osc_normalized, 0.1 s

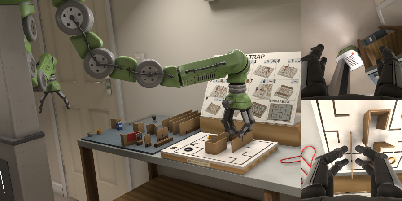R 458 -568 91, 0 4 -100, -1 100 4, 17, tips 19 -16 146, 18 17 146, -18 17 146, -18 -16 146. L 341 466 137, 0 0 -100, 83 -55 0, 126, tips 18 74 147, 18 -74 147, -18 -74 147, -18 74 147. Base. Camera -624 -1189 462, 71 68 -18, 68 -73 -10

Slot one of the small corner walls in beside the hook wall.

[0.004, 0.030, 0.018, 0.000, 0.000, -0.007, 0.71, 0.000, -0.013, 0.000, 0.000, 0.011, -0.001, 0.000, 0.012, 0.000, 0.000, -0.015, 0.000, 0.000, 0.000, 0.000, 0.000, 0.000, 0.000, -1.00, 0.000, 0.000, 0.000, 0.000, 0.000, 0.000, 0.000, 0.000, 0.000, 0.000, 0.000, 0.000, 0.000, 0.000, 0.000]
